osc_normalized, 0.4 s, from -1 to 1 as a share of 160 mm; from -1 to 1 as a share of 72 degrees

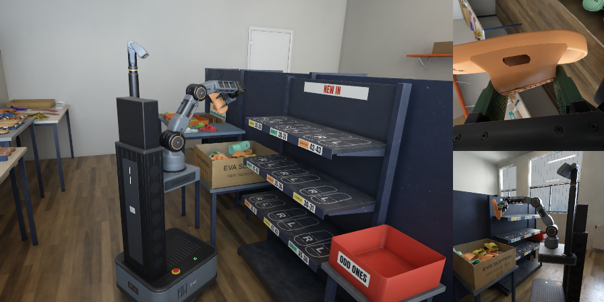R 563 68 1144, 2 83 -56, 16 -56 -81, 61. Base. Camera -1006 -1260 1375, 75 60 -27, 63 -77 3

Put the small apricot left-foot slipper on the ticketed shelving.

[-0.001, 0.003, 0.002, 0.000, 0.000, 0.000, -0.09, 0.553, -0.040, -0.119]
